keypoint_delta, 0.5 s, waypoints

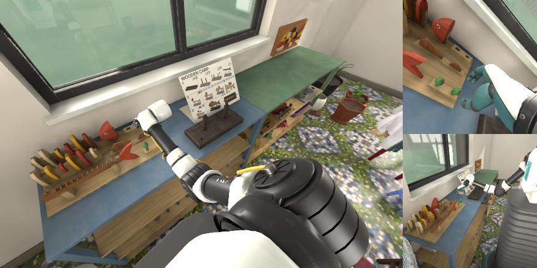R -234 607 544, 1 100 -1, -62 1 79, 49, tips 15 15 125, 23 78 125, 7 78 126, -10 40 66, -22 39 59. Base. Head -43 49. Camera 740, 0 76 65, 100 0 0

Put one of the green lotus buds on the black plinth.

R491514497499500505505500499t500500500i500500500m500499500r500500499l500500500 B500500500
